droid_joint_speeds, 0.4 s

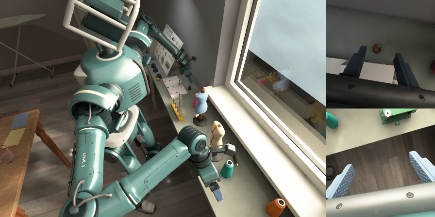R joints 88 72 -81 121 -105 86 22, 445 -319 334, 33 -7 -94, 42 -88 22, 100. L joints 79 101 -121 111 -127 38 54, 291 535 107, 29 17 -94, 41 -91 -3, 50. Torso joints 484. Base. Camera 391 -597 941, -20 68 -71, 98 20 -8

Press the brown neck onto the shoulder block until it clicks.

[0.00, 0.00, 0.00, 0.00, 0.00, 0.00, 0.00, 0.09, -0.01, -0.08, -0.15, -0.09, -0.21, -0.15, 0.40, 0.55, 0.000, 0.000, 0.000, 0.000]
